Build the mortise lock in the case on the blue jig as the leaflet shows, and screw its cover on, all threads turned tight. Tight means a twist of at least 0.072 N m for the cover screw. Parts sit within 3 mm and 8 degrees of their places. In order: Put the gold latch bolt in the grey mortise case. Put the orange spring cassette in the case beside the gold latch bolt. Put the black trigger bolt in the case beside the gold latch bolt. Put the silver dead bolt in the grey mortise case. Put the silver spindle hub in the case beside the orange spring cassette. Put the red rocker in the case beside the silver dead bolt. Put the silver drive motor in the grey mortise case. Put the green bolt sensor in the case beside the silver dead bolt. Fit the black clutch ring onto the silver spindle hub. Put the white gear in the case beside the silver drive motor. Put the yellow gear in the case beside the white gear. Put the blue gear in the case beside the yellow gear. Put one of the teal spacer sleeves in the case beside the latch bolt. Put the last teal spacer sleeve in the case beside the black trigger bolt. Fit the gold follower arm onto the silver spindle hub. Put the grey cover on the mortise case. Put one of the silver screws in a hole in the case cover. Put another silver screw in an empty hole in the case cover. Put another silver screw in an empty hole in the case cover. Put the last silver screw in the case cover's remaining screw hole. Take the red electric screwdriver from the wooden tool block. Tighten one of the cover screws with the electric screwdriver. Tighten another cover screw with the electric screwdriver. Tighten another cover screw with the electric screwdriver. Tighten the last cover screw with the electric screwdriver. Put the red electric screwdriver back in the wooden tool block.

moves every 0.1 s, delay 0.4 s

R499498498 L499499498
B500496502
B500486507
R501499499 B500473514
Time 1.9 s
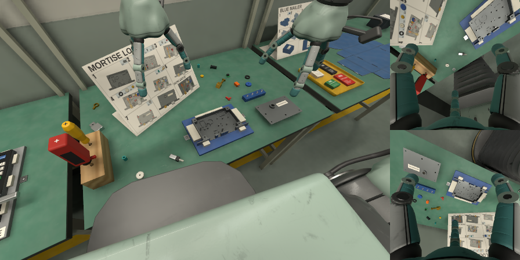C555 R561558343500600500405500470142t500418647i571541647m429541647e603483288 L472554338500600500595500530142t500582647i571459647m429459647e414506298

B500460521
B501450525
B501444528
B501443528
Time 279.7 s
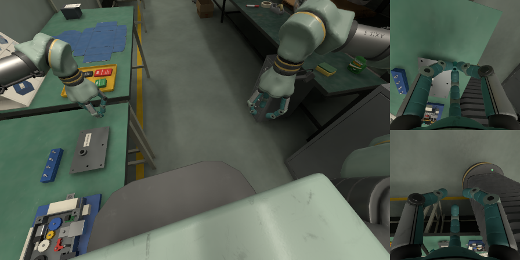C556 R552589335500600500468500405035t500474647i522513647m478513647e618538310 L401611350500600500557500582010t500513646i511493647m489494646e378543282

B429494533
B426494534
B425494534
B427494533
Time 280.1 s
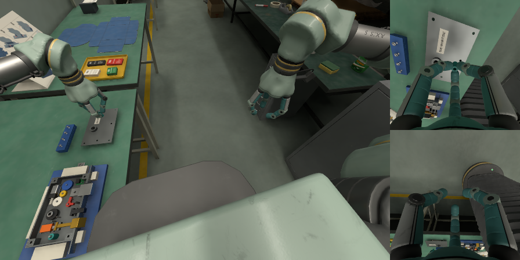C555 R552589336500600500468500405035t500474647i522513647m478513647e618538314 L401610351500600500557500582010t500513646i511493647m489494646e378543288

B430494532
B435494530
B442495526
Lt500497499i494504496 B450496523
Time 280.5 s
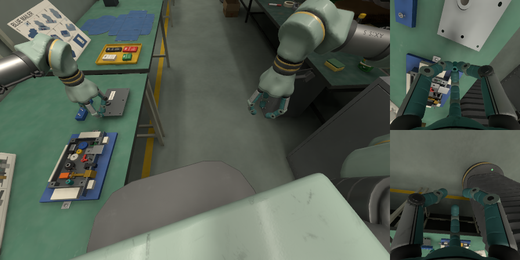C555 R552589337500600500468500405035t500474647i522513647m478513647e617538313 L401610351500600500557500582010t500513646i511493647m489494646e378544285

B459497519
B469498514
B480499509
Li495502498
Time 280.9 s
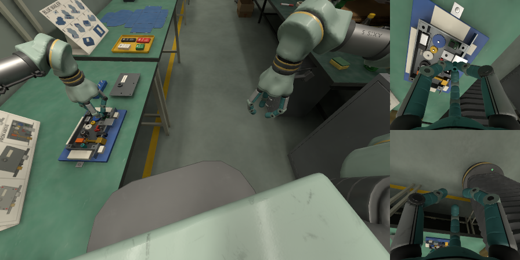C555 R551589337500600500468500405035t500474647i522513647m478513647e617538315 L401610352500600500557500582010t500513646i511493647m489494646e378544289

hold
hold
hold
hold
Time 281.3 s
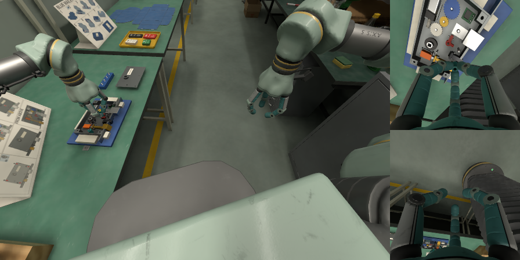C555 R551589338500600500468500405035t500474647i522513647m478513647e617538314 L401610352500600500557500582010t500513646i511494646m489494646e378544287

hold
hold
hold
hold
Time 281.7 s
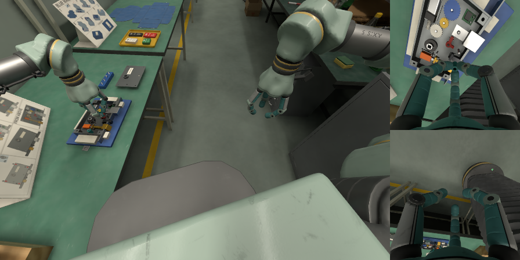C555 R552589336500600500468500405035t500474647i522513647m478513647e617538312 L401611351500600500557500582010t500513646i511494646m489494646e379544284

hold
hold
hold
hold
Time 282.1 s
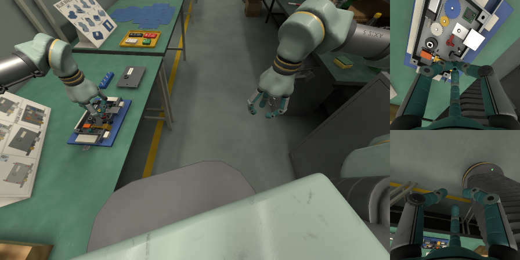C555 R552589337500600500468500405035t500474647i522513647m478513647e617538313 L401610351500600500557500582010t500513646i511494646m489494646e378544285

hold
L500502506
L500506513
L500510516500500499500
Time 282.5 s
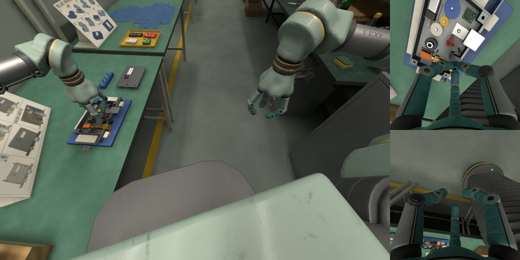C555 R552589336500600500468500405035t500474647i522513647m478513647e617538312 L401610351500600500557500582010t500513646i511494646m489494646e378544285

L500512515
hold
L500505504
hold
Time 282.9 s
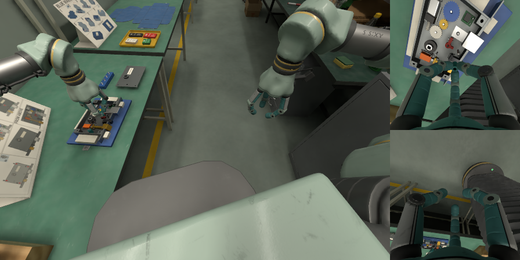C555 R552589337500600500468500405035t500474647i522513647m478513647e617538313 L401612354500600500557500582010t500513646i511494646m489494646e380544287

hold
hold
hold
hold
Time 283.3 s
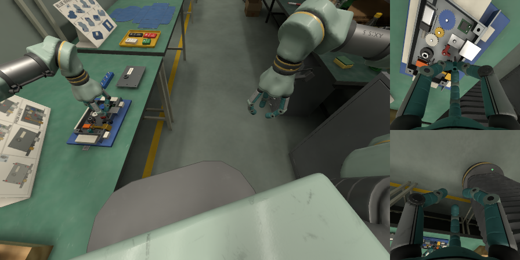C555 R552589336500600500468500405035t500474647i522513647m478513647e617538312 L401614357501600500557500582010t500513646i511494646m489494646e382546289

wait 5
L499499499
L499500500500499500500
L499500501
L500501501
L500502500
L500504499
L500505499
